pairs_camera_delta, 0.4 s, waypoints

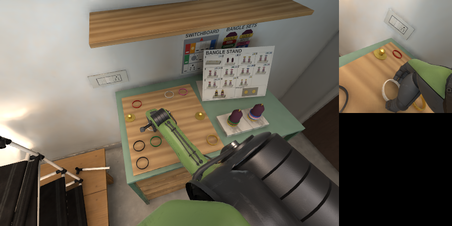R -92 64 839, 0 59 81, -40 -74 54, 54, tips 15 11 124, 21 81 126, 4 79 126, -13 75 121. Base. Head -37 53. Camera 748, 0 -60 -80

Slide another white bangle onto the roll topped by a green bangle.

position x=+62 y=-36 z=-27 rotation rx=+11.0 ry=+0.2 rz=-4.1 grip=-15 thumb thumb_x=+0 thumb_y=+8 thumb_z=-1 index index_x=+0 index_y=-6 index_z=-1 middle middle_x=+0 middle_y=-4 middle_z=-1 ring ring_x=+0 ring_y=+0 ring_z=+0 | base forward=+0 left=+0 turn_left=+0.0
